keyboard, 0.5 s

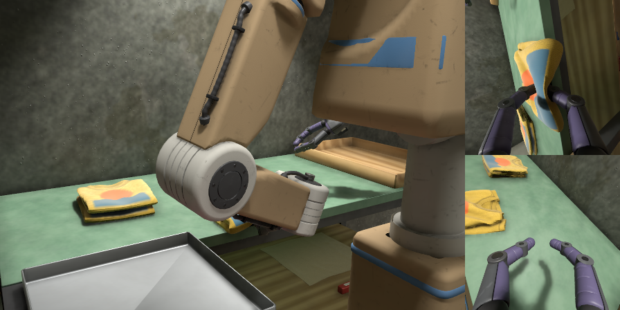R 185 249 1129, -77 61 19, 7 -20 98, 24, tips 0 -21 146, 0 20 146. L 56 348 860, -18 51 84, 14 86 -49, 1, tips 0 6 147, 0 -12 147. Base. Camera 1175, 0 24 97, 100 -1 0

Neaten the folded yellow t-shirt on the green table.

R> x1 L> z40 thumb 0 49 12 index 0 -56 17
